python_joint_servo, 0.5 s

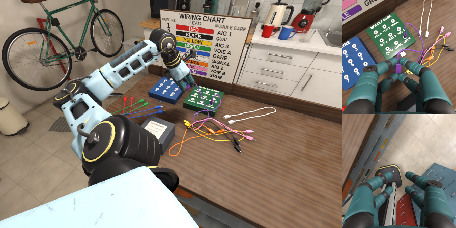R joints 116 72 -100 119 -75 99 -29, 396 -285 196, 0 0 -100, -23 -97 0, 25, tips 19 -20 131, 19 20 131, -19 20 131, -19 -20 131. L joints 122 118 -101 112 -96 84 -92, 367 553 166, 46 2 -89, 7 -100 1, 1, tips 19 7 131, 19 -10 131, -19 -8 130, -19 4 129. Torso joints 676. Base. Head 66 44. Camera 85 76 531, 29 66 -69, 92 -40 0
right.servo_j([2.028, 1.254, -1.740, 2.076, -1.317, 1.732, -0.510])
right.gripper.move(0.025)
right.move_thumb(0.019, -0.020, 0.131)
right.move_index(0.019, 0.020, 0.131)
right.move_middle(-0.019, 0.020, 0.131)
right.move_ring(-0.019, -0.020, 0.131)
left.servo_j([2.130, 2.067, -1.767, 1.962, -1.676, 1.461, -1.603])
left.gripper.move(0.001)
left.move_thumb(0.019, 0.007, 0.131)
left.move_index(0.019, -0.010, 0.131)
left.move_middle(-0.019, -0.008, 0.130)
left.move_ring(-0.019, 0.004, 0.129)
torso.move(0.676)
base.move(0.000, 0.000, 0.000)
head.move(1.156, 0.760)

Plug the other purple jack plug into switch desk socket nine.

right.servo_j([2.029, 1.253, -1.740, 2.076, -1.317, 1.733, -0.509])
right.move_thumb(0.019, -0.021, 0.131)
right.move_index(0.019, 0.021, 0.130)
right.move_middle(-0.019, 0.021, 0.131)
right.move_ring(-0.019, -0.021, 0.131)
left.servo_j([2.231, 2.132, -1.968, 1.678, -1.830, 0.894, -1.646])
left.gripper.move(0.000)
left.move_thumb(0.019, -0.005, 0.125)
left.move_index(0.019, 0.009, 0.121)
left.move_middle(-0.019, 0.009, 0.122)
left.move_ring(-0.019, -0.010, 0.122)
head.move(1.154, 0.760)
